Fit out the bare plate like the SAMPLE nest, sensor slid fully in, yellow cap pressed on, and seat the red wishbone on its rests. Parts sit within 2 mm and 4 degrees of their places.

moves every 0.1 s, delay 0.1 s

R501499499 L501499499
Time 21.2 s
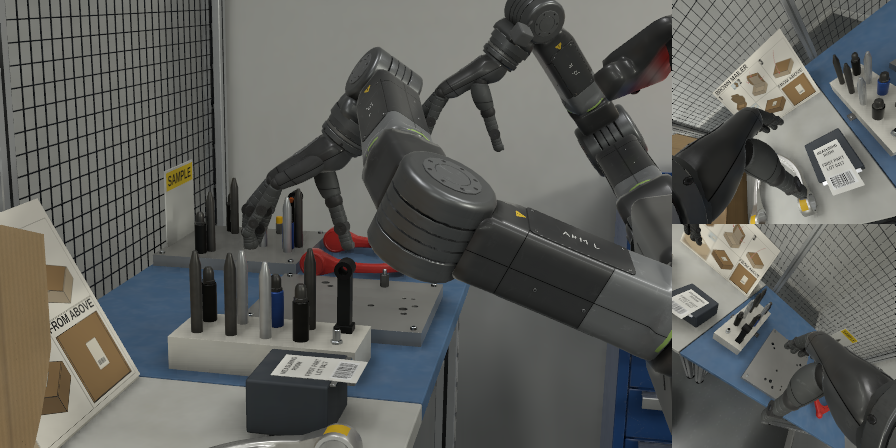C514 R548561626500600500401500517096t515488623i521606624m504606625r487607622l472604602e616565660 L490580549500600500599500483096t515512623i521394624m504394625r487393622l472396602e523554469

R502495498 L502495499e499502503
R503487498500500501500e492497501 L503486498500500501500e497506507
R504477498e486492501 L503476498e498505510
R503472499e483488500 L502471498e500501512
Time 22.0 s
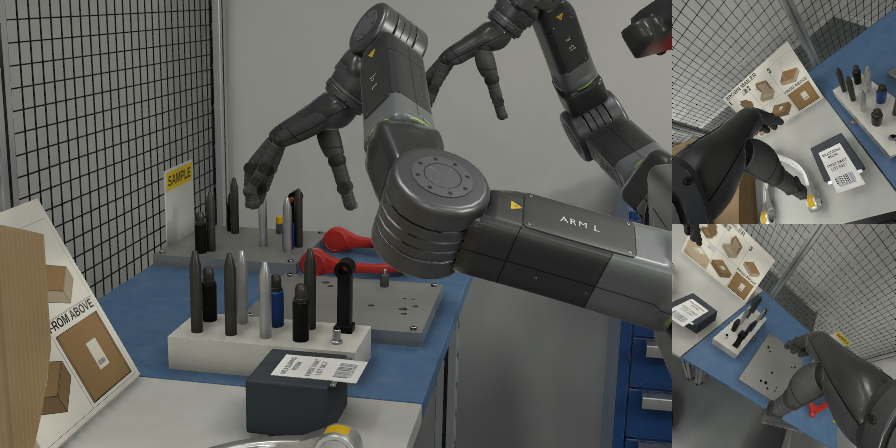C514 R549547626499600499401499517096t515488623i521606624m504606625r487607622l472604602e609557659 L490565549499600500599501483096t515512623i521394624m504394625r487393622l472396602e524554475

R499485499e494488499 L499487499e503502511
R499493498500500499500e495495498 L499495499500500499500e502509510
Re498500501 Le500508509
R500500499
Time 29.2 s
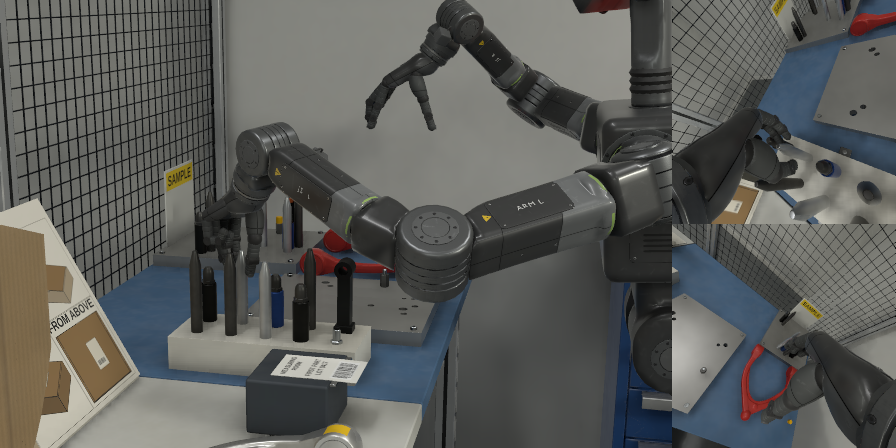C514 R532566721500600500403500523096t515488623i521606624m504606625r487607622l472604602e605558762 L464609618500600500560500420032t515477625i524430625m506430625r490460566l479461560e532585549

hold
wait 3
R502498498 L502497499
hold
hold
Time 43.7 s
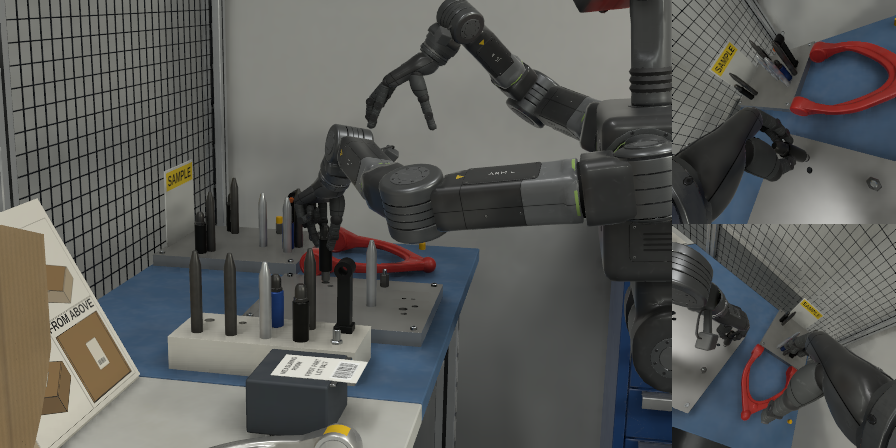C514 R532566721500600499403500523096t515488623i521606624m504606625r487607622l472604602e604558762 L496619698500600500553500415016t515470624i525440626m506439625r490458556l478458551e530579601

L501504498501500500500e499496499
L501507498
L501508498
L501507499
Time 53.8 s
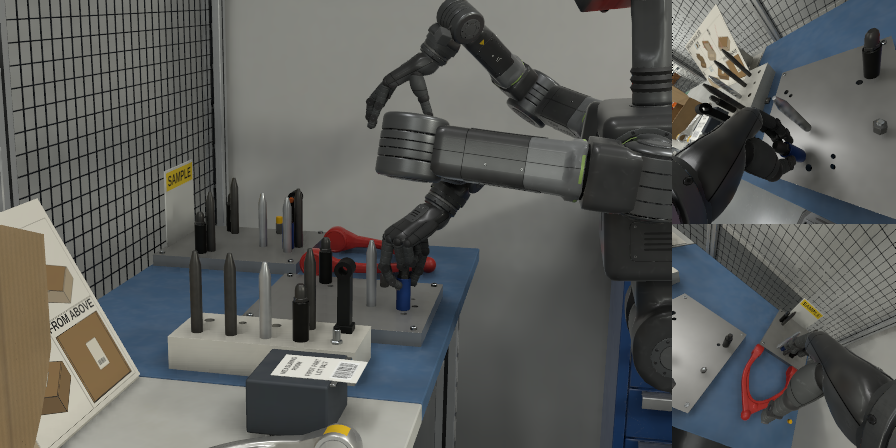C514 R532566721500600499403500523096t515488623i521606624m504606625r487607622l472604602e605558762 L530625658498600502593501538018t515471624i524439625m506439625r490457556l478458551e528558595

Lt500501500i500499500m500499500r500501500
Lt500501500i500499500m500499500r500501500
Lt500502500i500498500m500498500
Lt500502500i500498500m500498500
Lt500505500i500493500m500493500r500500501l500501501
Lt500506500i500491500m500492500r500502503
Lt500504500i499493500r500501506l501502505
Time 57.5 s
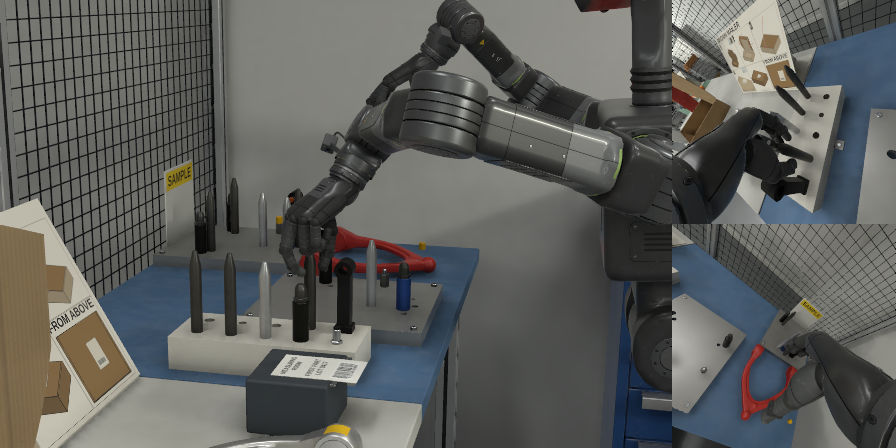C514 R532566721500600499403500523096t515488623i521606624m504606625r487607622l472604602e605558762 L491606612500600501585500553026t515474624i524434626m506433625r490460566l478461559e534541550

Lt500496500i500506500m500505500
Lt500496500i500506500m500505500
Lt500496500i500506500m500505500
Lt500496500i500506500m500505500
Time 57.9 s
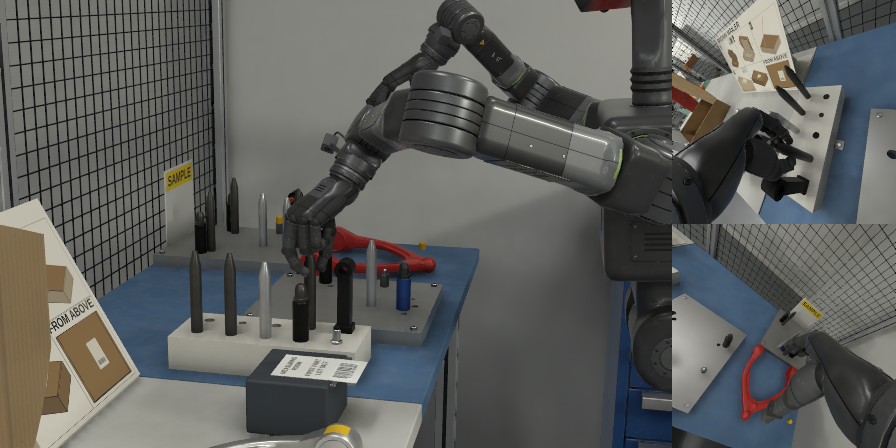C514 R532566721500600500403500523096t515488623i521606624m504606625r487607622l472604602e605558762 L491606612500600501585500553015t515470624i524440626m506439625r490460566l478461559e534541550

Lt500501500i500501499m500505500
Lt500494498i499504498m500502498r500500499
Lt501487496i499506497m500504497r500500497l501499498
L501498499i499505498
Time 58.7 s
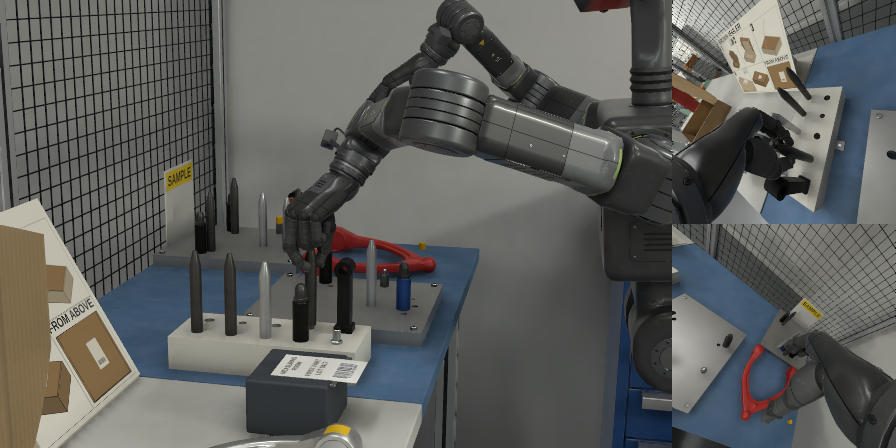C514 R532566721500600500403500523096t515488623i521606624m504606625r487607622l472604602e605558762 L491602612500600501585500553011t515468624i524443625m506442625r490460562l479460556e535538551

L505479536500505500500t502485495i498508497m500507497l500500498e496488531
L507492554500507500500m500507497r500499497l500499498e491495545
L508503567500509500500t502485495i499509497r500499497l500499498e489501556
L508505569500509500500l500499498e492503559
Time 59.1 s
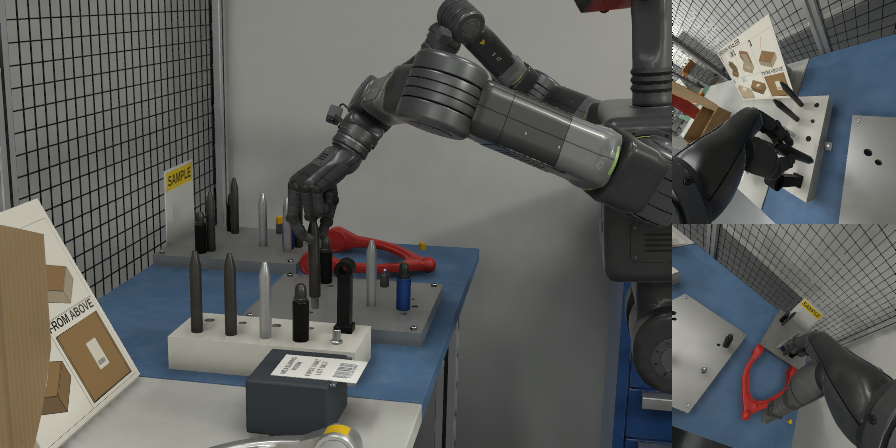C514 R532566721500600500403500523096t515488623i521606624m504606625r487607622l472604602e605558762 L492596627500600500588500547010t515467624i523443625m506442625r490460559l478459553e532535566

L509507569500509500500e495507560
L509506568500509501500r500499499l500499498e500506560
L509506566501509501500e503509559
L508505567501509501500e507512559
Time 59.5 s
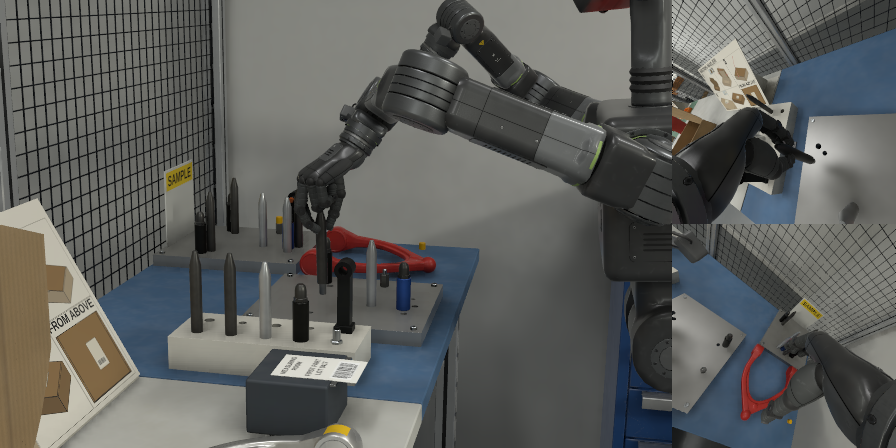C514 R532566721500600500403500523096t515488623i521606624m504606625r487607622l472604602e605558762 L495599654500600499593500536010t515467624i525443625m506442625r490459557l478458551e532538589

L508506567501509500500m500508496r499499499e507524558
Re499500500 L508507566501509500500e509536556
L507505558501508501500e510538550
L506505545501506501500e512532541
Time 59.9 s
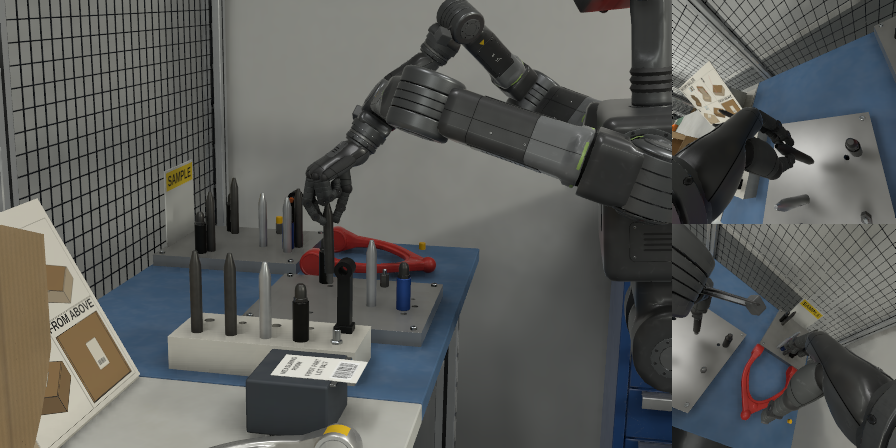C514 R532566721500600500403500523096t515488623i521606624m504606625r487607622l472604602e605558762 L498602681501600500597499525010t515467624i525443625m507442625r490458556l478458551e535549610

L503501525e509519526
L501499509
hold
hold
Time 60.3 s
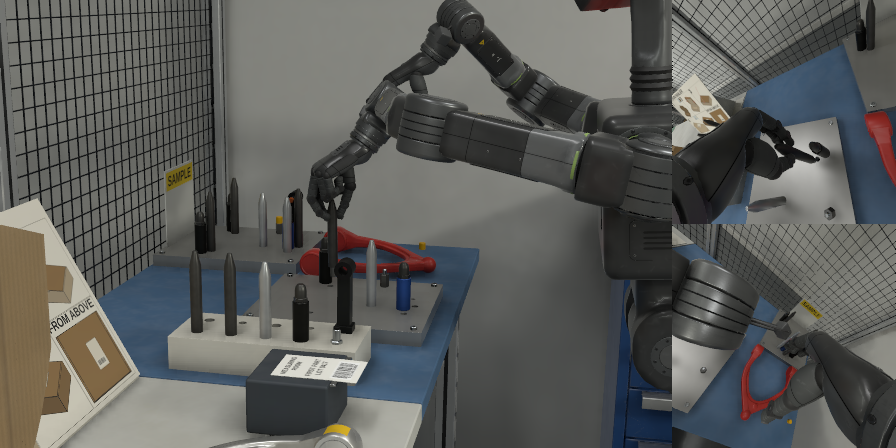C514 R532566721500600499403500523096t515488623i521606624m504606625r487607622l472604602e605558762 L499603691500600500598500521010t516467624i525443625m507442625r490458556l478458551e537554616

hold
hold
hold
hold
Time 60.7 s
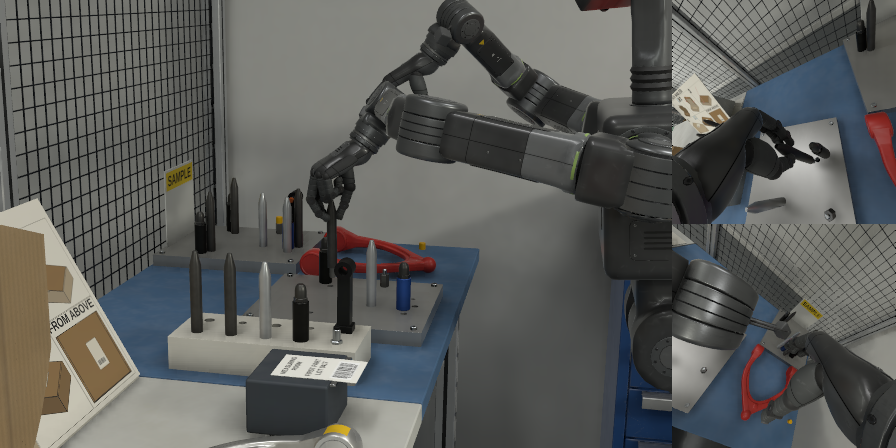C514 R532566721500600499403500523096t515488623i521606624m504606625r487607622l472604602e605558762 L498603691500600501598500521010t516467624i525443625m507442625r490458556l478458551e537554616

hold
hold
hold
L499501502
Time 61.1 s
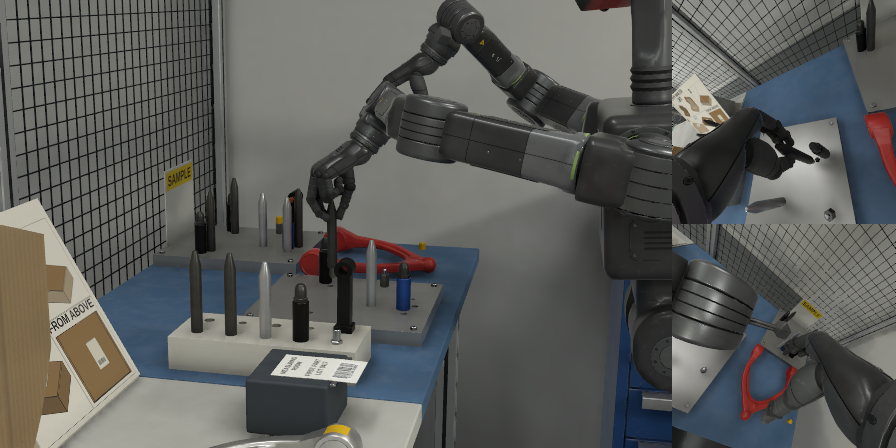C514 R532566721500600499403500523096t515488623i521606624m504606625r487607622l472604602e605558762 L498603690500600501598500521010t516467624i525443625m507442625r490458556l478458551e537554616

L497504504
L497507504
L499508501
L501507499
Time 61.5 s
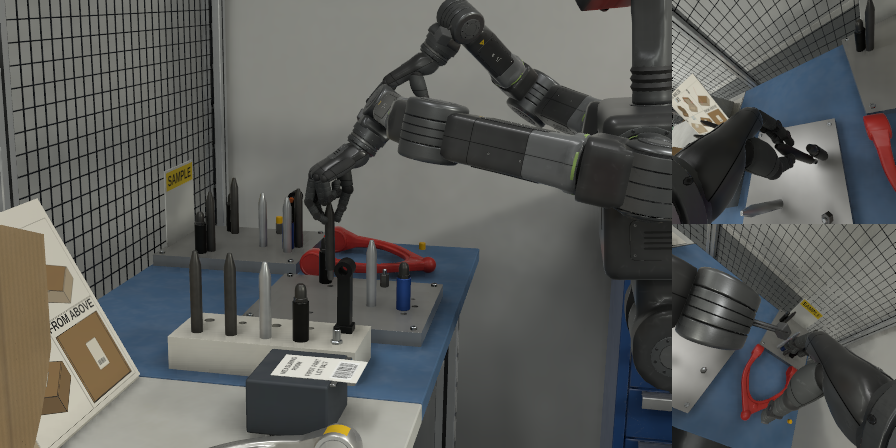C514 R532566721500600499403500523096t515488623i521606624m504606625r487607622l472604602e605558762 L497606692500600500598500521010t516467624i525443625m507442625r490458556l478458551e538556618

L502505498e499509502
L503504498501500501500e498510499
L504505497502500502500e496511497
L503507497
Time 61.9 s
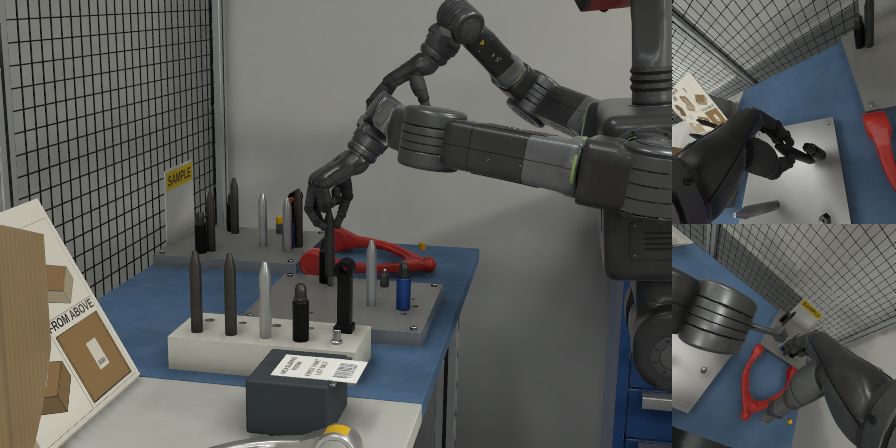C514 R532566721500600500403500523096t515488623i521606624m504606625r487607622l472604602e604558762 L498609692499600501598500521010t516467624i525443625m507442625r490458556l478458551e537559617

L502508498
L501507499500500501500
L501505499
L501503498
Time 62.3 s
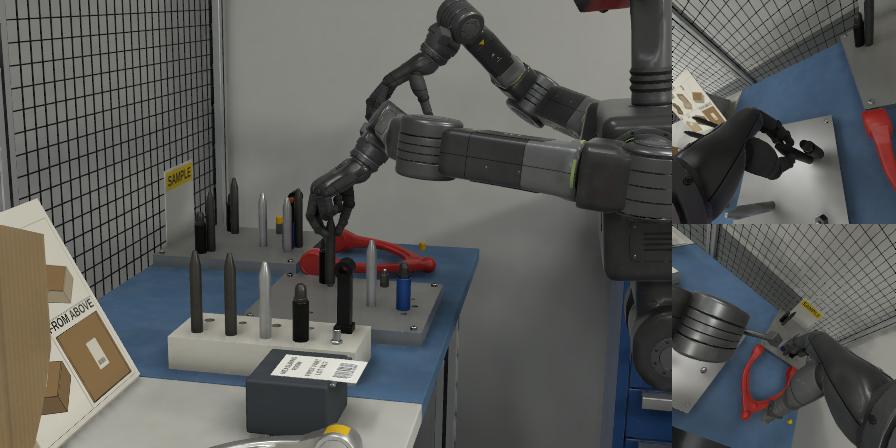C514 R532566721500600499403500523096t515488623i521606624m504606625r487607622l472604602e604558762 L498612692497600502598502521010t516467624i525443625m507442625r490458556l478458551e536562617

hold
hold
hold
hold
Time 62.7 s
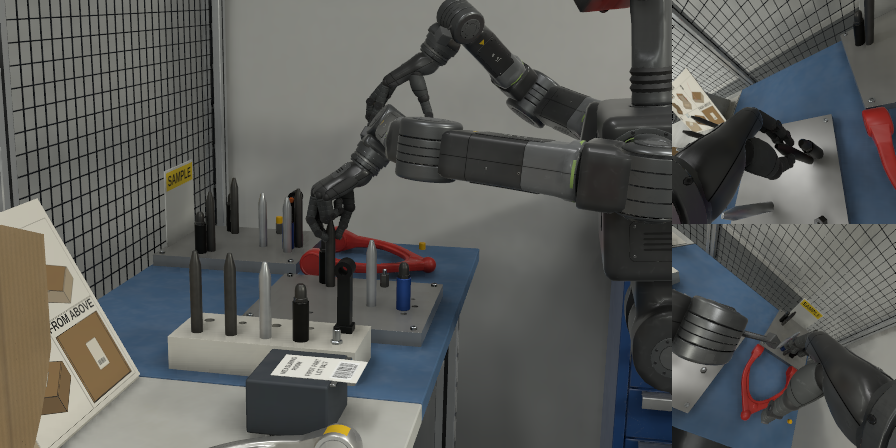C514 R532566721500600499403500523096t515488623i521606624m504606625r487607622l472604602e604558762 L498613692497600502598502521010t516467624i525443626m507442625r490458556l478458551e536562617

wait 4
L501499498t501492498i499504499m500504499
Lt500501500i500501500m500501500
Li500499500m500499500
Lt500501500i500498500m500498500
Lt500501500i500497500m500497500
Lt500502500i500497500m500497500
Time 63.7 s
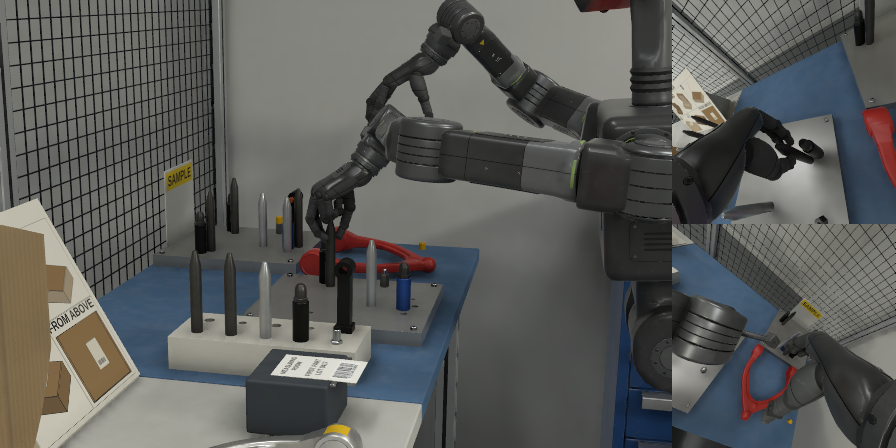C514 R532566721500600499403500523096t515488623i521606624m504606625r487607622l472604602e604558762 L498613691497600502598502521015t516470624i525441626m507439625r490458556l478458551e536562616

Lt500509500i499489500m500491500r500500503l500502503
L501499499t500511500i499488500m500489500r500501503l500501503
Lt500507500r500502507l501502506
Lr500500504l501501503
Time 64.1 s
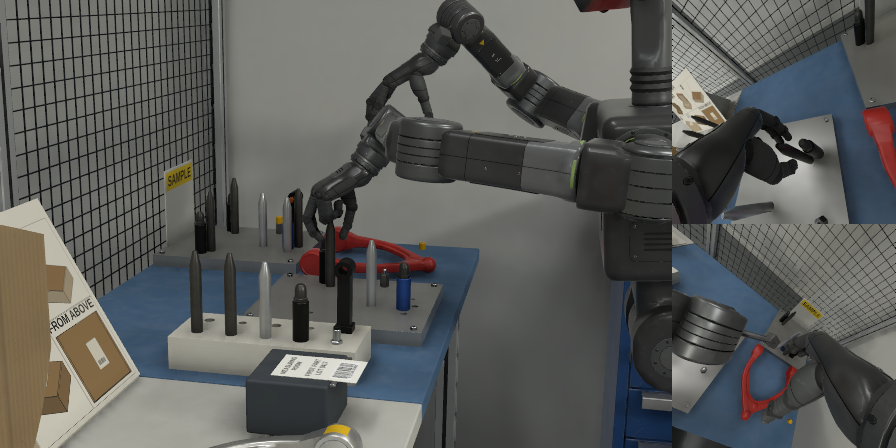C514 R532566721500600499403500523096t515488623i521606624m504606625r487607622l472604602e604558762 L498613691497600502598502521035t516479624i524429626m507429625r490459560l478459554e536562616

Lr500500503
Lr500500502l500500502
L501488497
L501470493500501500500r500500502
L502458479500503500500r500500502l501500502
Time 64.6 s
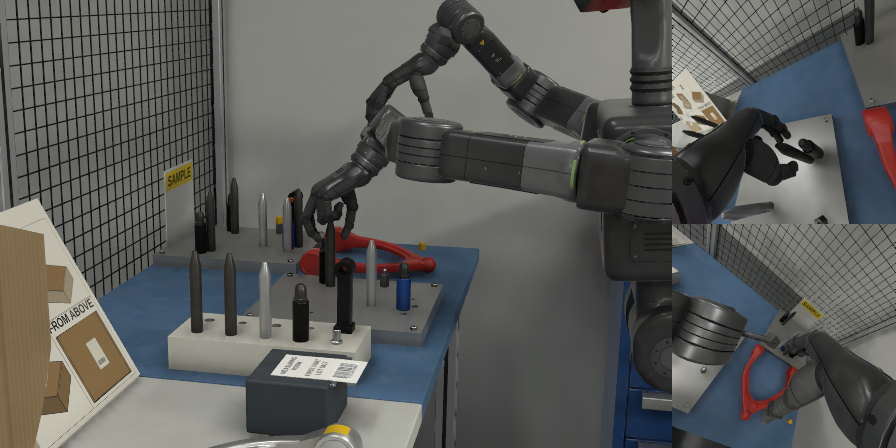C514 R532566721500600499403500523096t515488623i521606624m504606625r487607622l472604602e604558762 L498611691497600502598502521036t516479624i524428626m507428625r490459564l478460558e535560616

L503460459500506499500e483475457
L504473441499508499500
L504486432499510499500l500501501
L505495430499511499500
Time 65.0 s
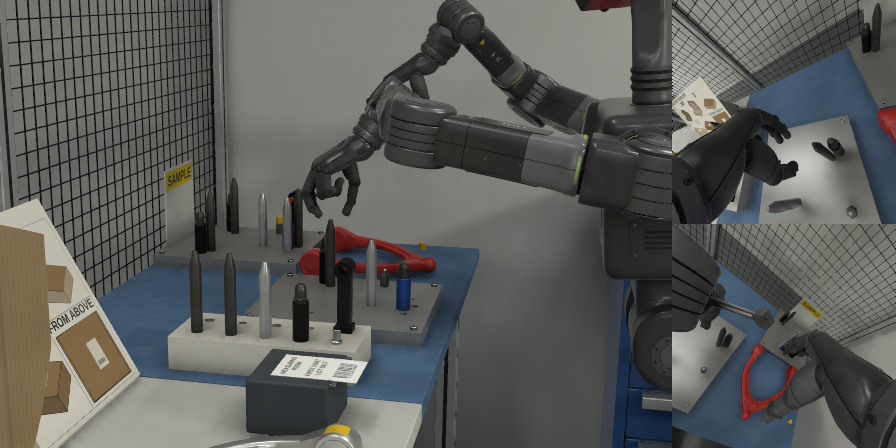C514 R532566721500600499403500523096t515488623i521606624m504606625r487607622l472604602e605558762 L499598675498600502599502513036t516479624i524428626m507428625r490459565l479460559e528553594

L505498431499511499500e492499424
L506498430499510499500
L506498430499510499500
L506498430499510499500
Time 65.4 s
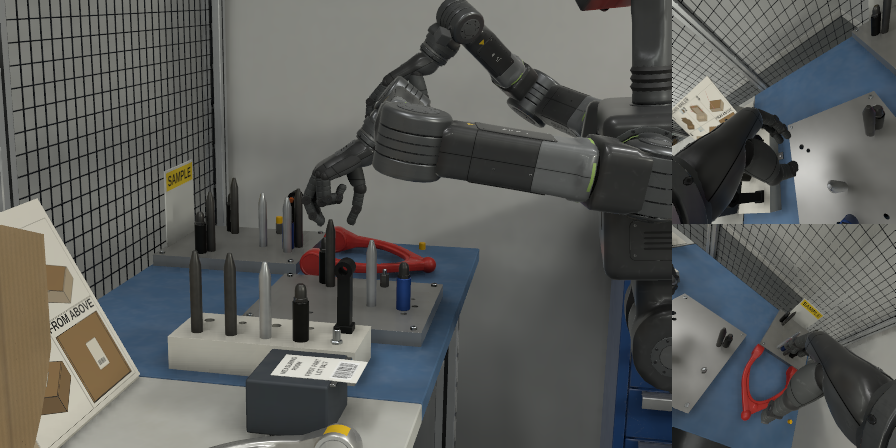C514 R532566721500600499403500523096t515488623i521606624m504606625r487607622l472604602e605558762 L501597649498600501600502499036t516479624i524428626m507428625r490459566l478461560e527553564

L505499430499511499500
L505500430499511499500e527505424
L505501430499511499500
L505510442499508499500
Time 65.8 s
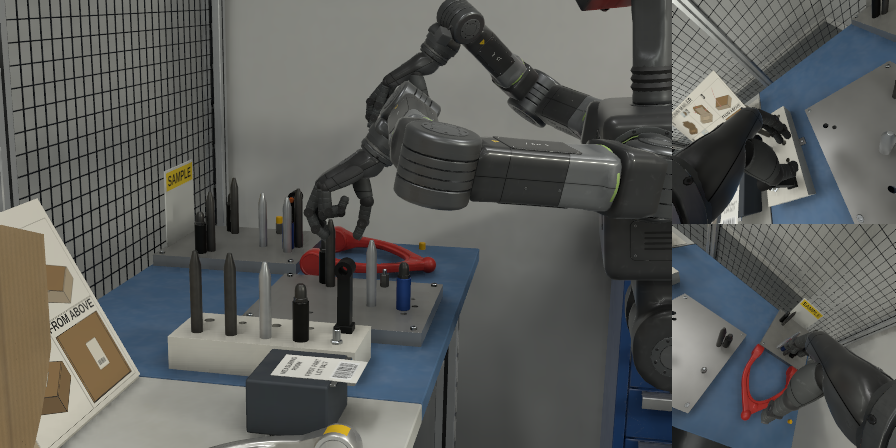C514 R532566721500600499403500523096t515488623i521606624m504606625r487607622l472604602e605558762 L503597622499600501599501484036t516479624i524428626m507428625r490459566l478461560e537556536

L503524461500505499500
L502534481500503499500
L501531493
L500520499
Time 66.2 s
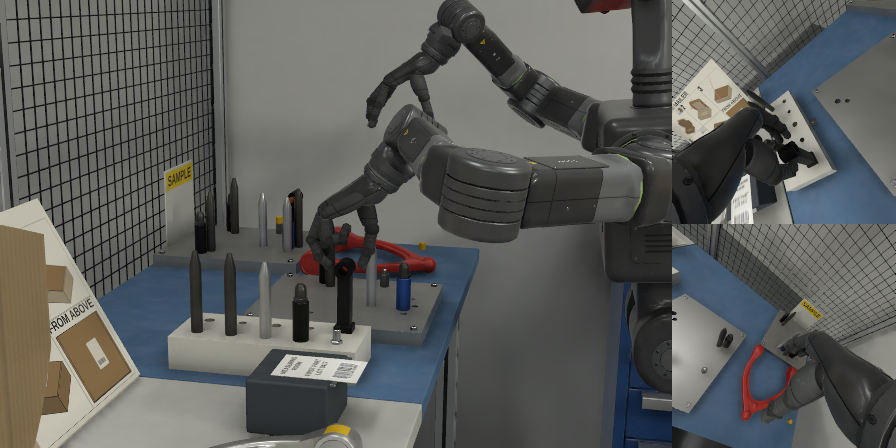C514 R532566721500600500403500523096t515488623i521606624m504606625r487607622l472604602e604558762 L504606609500600500597500477036t516479624i524428626m507428625r490459566l478461560e544563525

L501509500
hold
hold
hold
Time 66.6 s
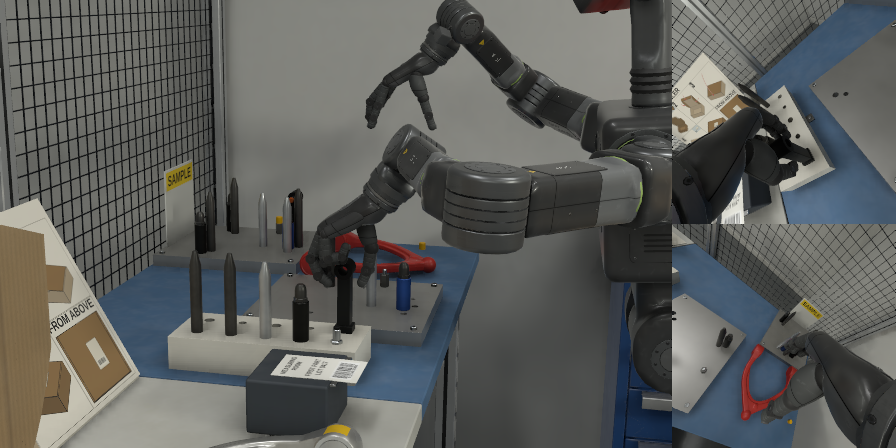C514 R532566721500600500403500523096t515488623i521606624m504606625r487607622l472604602e604558762 L504610609500600500597500477036t516479624i524428626m507428625r490459566l478461560e544564524

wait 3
L500499500
L500499501
hold
L501499500
hold
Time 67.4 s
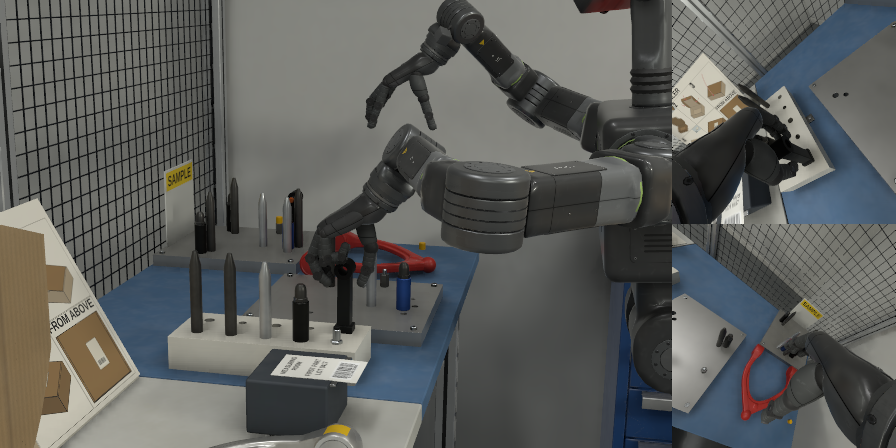C514 R532566721500600500403500523096t515488623i521606624m504606625r487607622l472604602e604558762 L504610609500600500597500477036t516479624i524428626m507428625r490459566l478461560e544564525

hold
Lt499495500i500507500m500505500
hold
Li500507500m500505500
Lt500496500i500507499m500506500
Lt500496500i500507500m500505500
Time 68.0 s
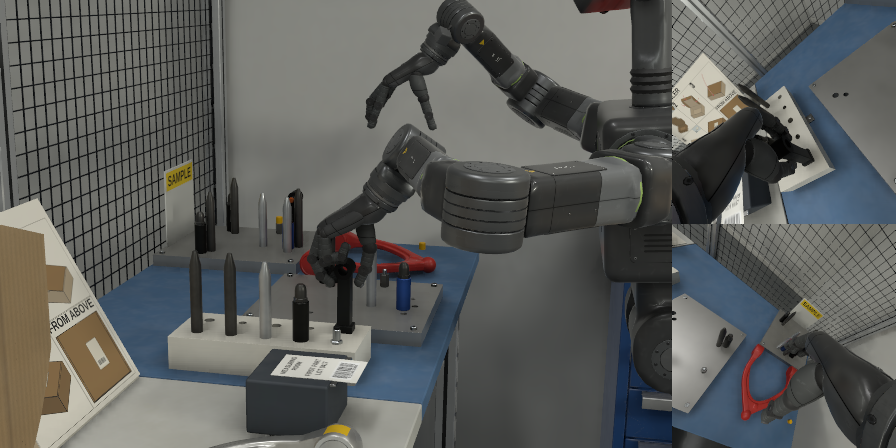C514 R532566721500600500403500523096t515488623i521606624m504606625r487607622l472604602e604558762 L504610609500600500597500477025t515475624i524435626m507433625r490459566l478461560e544564525

Lt500496500i500506500m500506500
Lt500496500i499500500m500506500
Lt500501500m500506500
Lt500499500i499504499m500501499
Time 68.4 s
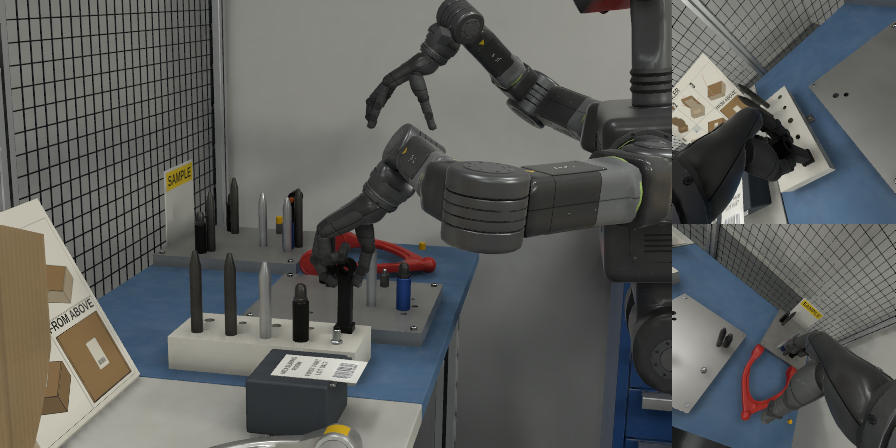C514 R532566721500600500403500523096t515488623i521606624m504606625r487607622l472604602e604558762 L504610609500600500597500477018t515472625i524439626m507439626r490459566l478461560e544564525

Lt501489497i499509498m499505497r500500499l501499499
Lt502478493i498513496m499508495r500500497l501500497
Lt503473490i498514495m499511495
L501494499i498514495r500500497l501500497
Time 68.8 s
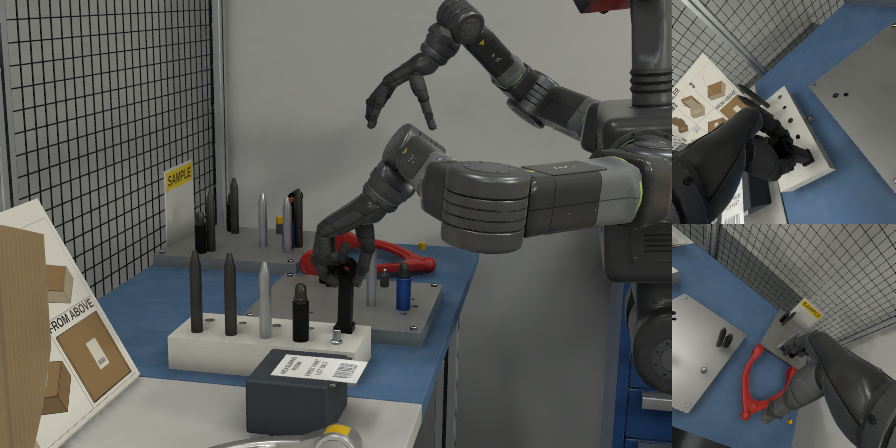C514 R532566721500600500403500523096t515488623i521606624m504606625r487607622l472604602e604558762 L504610609500600500597500477015t515470624i523441626m506440625r490459564l479461558e544564525

L501485499i498515495m499511495r500500497l501499497
L502473501t503475491m499512495
L503463503i497515494r500500497l500500498e499481503
L508457514r500499497l500500498
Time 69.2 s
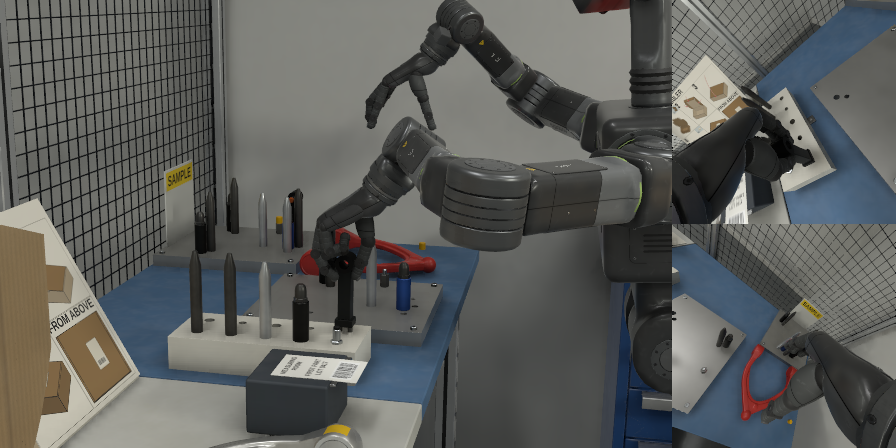C514 R532566721500600500403500523096t515488623i521606624m504606625r487607622l472604602e605558762 L504604609500600500597500477014t515470624i525441626m506440625r490459561l479460555e544561525

L515457531
L523465548r500499498l500499498
L527475558e473476556
L530484561e475478562
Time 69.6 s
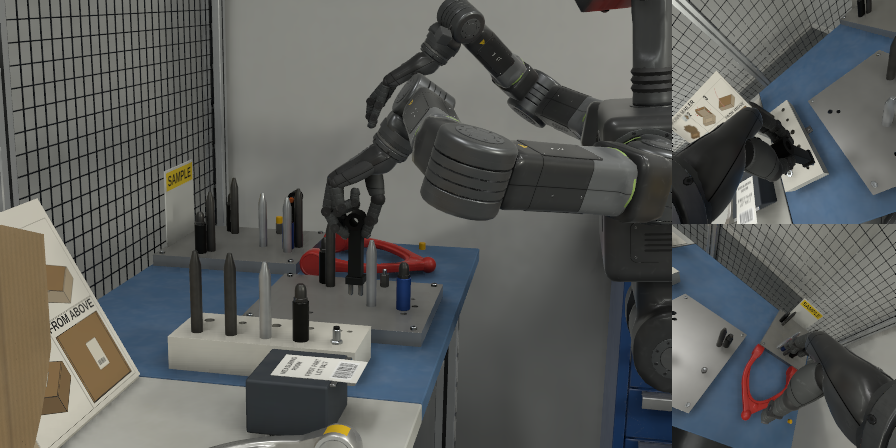C514 R532566721500600500403500523096t515488623i521606624m504606625r487607622l472604602e605558762 L510590622500600500597500477014t514470624i524442626m506441625r490459558l479460552e536552540

L531487562r500499498l500499499e480481567
L531488561e486482569
L531488561e492482570
L530492560e498484569
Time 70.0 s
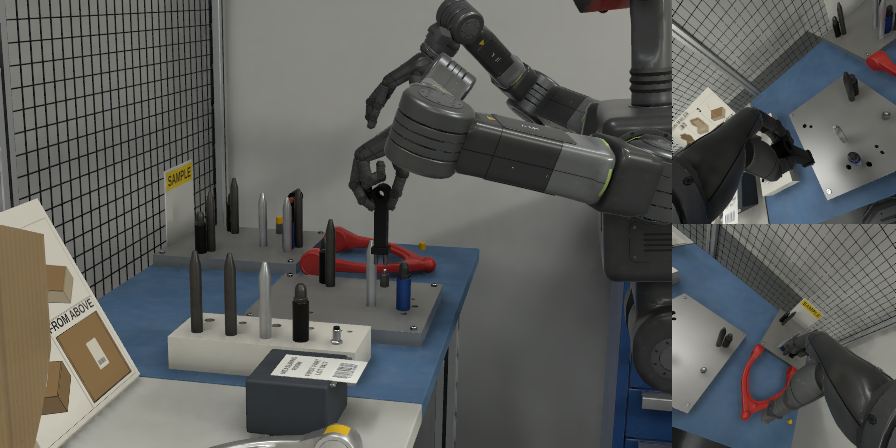C514 R532566721500600500403500523096t515488623i521606624m504606625r487607622l472604602e605558762 L521586646500600500597500477014t514470624i524442626m506440625r490458556l478459551e529544566

L530497560
L526512552
L519534537
L511550520
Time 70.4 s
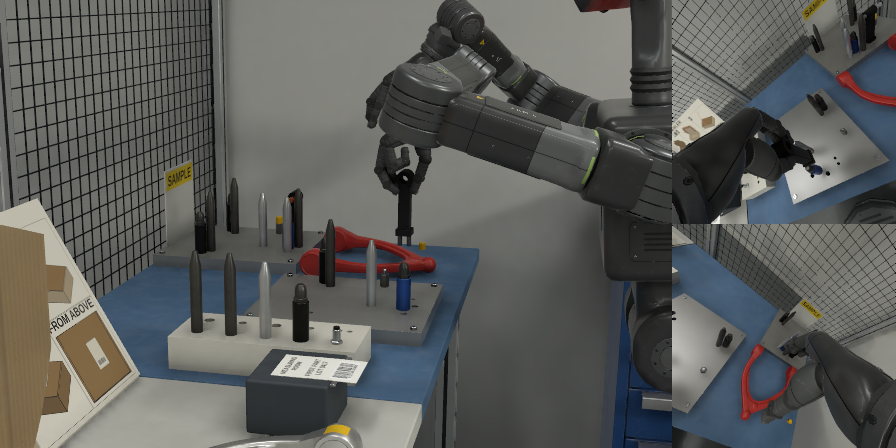C514 R532566722500600499403500523096t515488623i521606624m504606625r487607622l472604602e605558762 L532588669500600500597500478014t514470624i524442626m506440625r490458556l478459551e530544589

L504553507e496527513
L502540500
L501520498
hold
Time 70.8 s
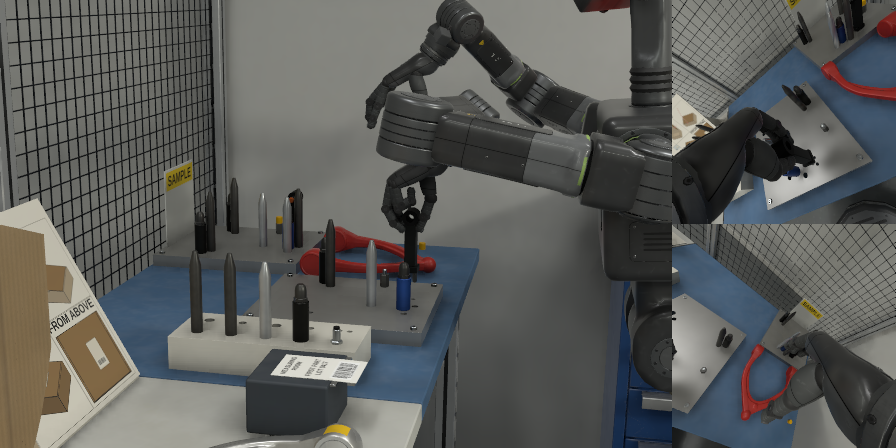C514 R532566721500600500403500523096t515488623i521606624m504606625r487607622l472604602e604558762 L533607672500600500597500477014t514470624i524442626m506440625r490458556l478459551e528553593

hold
hold
hold
hold
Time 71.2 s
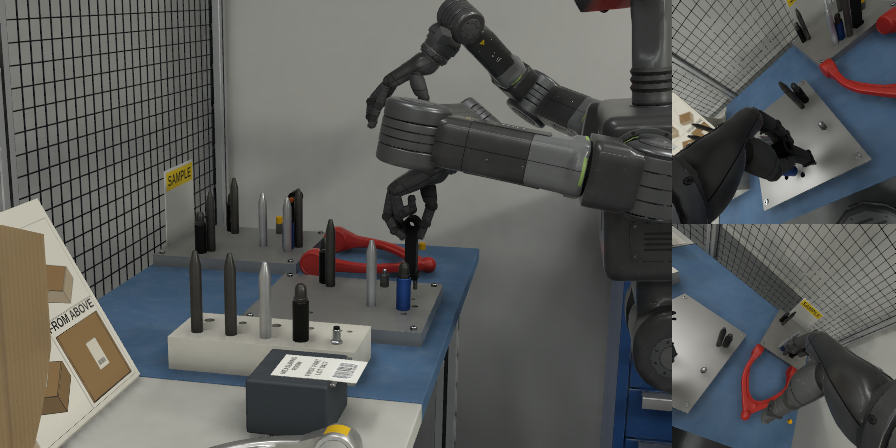C514 R532566721500600499403500523096t515488623i521606624m504606625r487607622l472604602e605558762 L533607672500600500597500477014t514470624i524442626m506440625r490458556l478459551e528553593

L500497498
Lt505474491i496515494r500499500
L501497498
hold
hold
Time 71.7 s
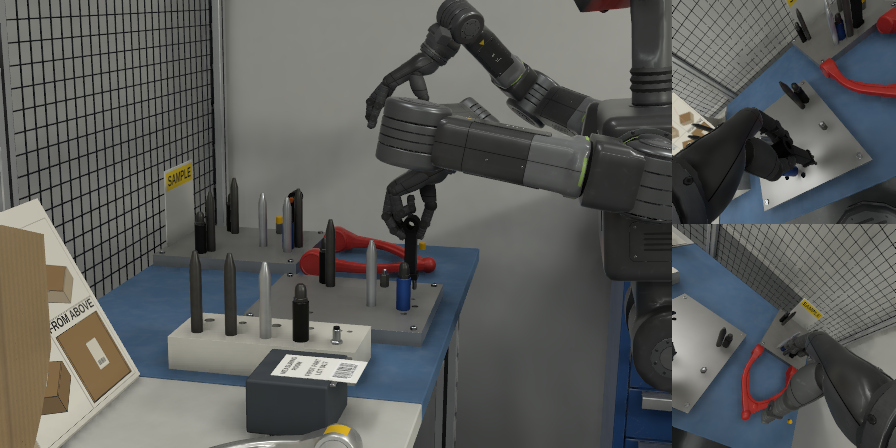C514 R532566721500600499403500523096t515488623i521606624m504606625r487607622l472604602e604558762 L533607672500600500597500477014t515471624i522441626m506441625r490457556l478459551e528553592

hold
hold
Lt503474491m500510495
hold
hold
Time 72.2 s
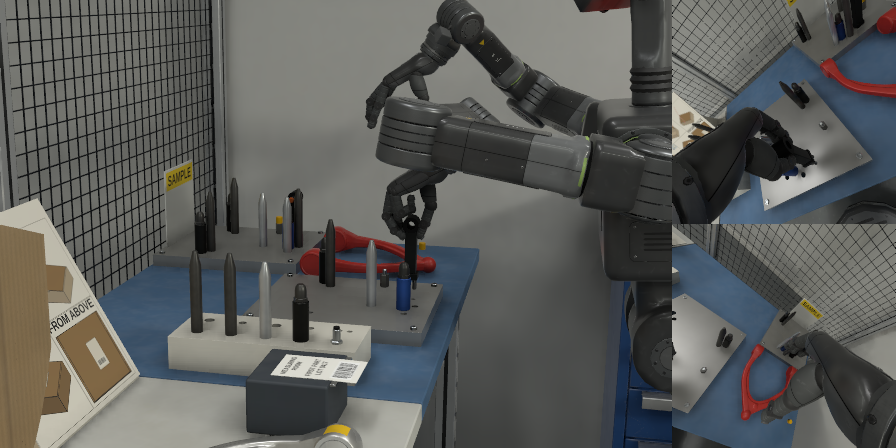C514 R532566721500600499403500523096t515488623i521606624m504606625r487607622l472604602e604558762 L533607672500600500597500477014t515471624i522441626m506441625r490457556l478459551e528553592

hold
L500501499
L499504500
L499507500
L500508500
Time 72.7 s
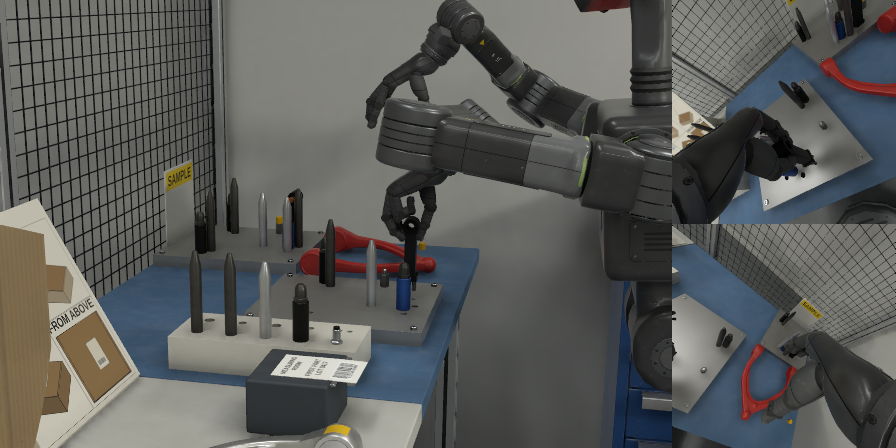C514 R532566721500600499403500523096t515488623i521606624m504606625r487607622l472604602e605558762 L533609672500600500597500477014t515471624i522441626m507441625r490457556l478459551e528554593

L501507499
L501505499
L501504498501502500500t502474491
L500504498501504499500
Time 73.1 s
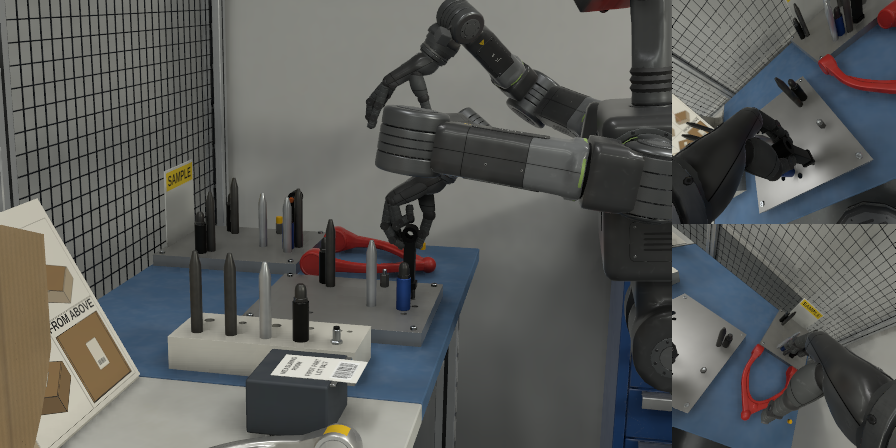C514 R532566721500600499403500523096t515488623i521606624m504606625r487607622l472604602e605558762 L533612673500600500597500477014t515471624i522441626m507441625r490457556l478459551e528556593

L500506498501504499500
L500507499
L501508499
L501506499
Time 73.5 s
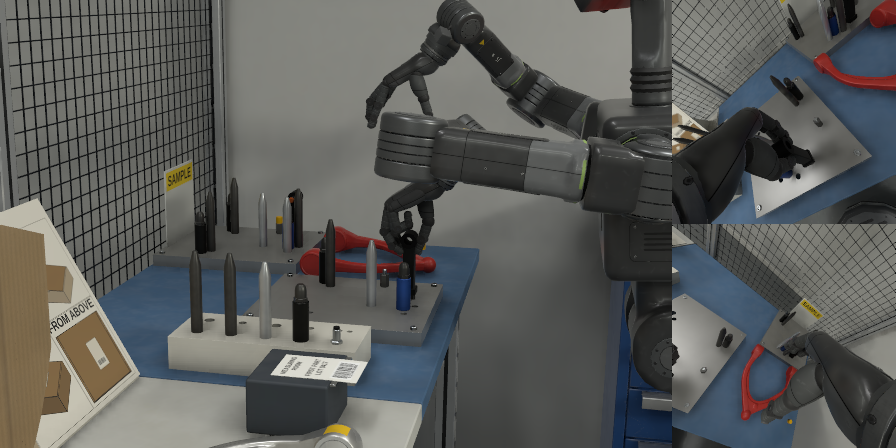C514 R532566721500600500403500523096t515488623i521606624m504606625r487607622l472604602e604558762 L533615672501600501596499473014t515471624i522441626m507441625r490457556l478459551e527558591

hold
hold
L501498498
hold
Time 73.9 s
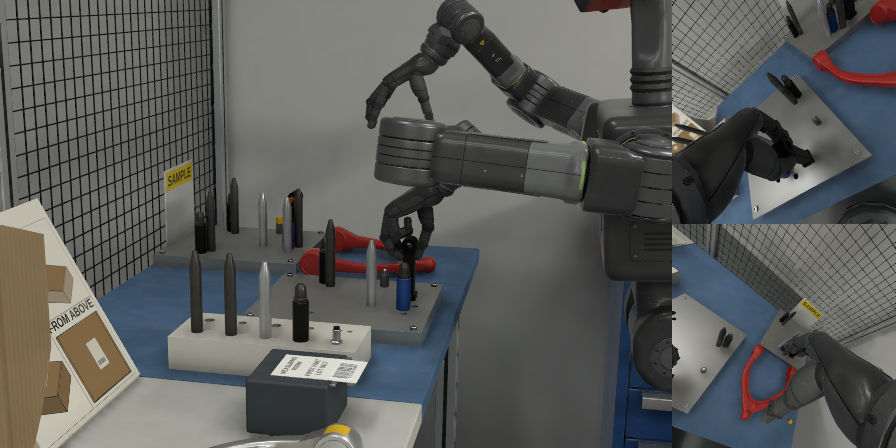C514 R532566721500600499403500523096t515488623i521606624m504606625r487607622l472604602e605558762 L533617672501600501596499473014t515470624i522441626m507441625r490457556l478459551e527559591

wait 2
L501499499t501480494i499512496m499507497
Lt500493498i500504499m500502499
Lt500501500i500499500m500499500
Lt500501500i499499500m500499500
Lt500502500i499498500m500499500
Lt500502500i499498500m500498500
Lt500505499i500493499m500493499r500501501l500501501
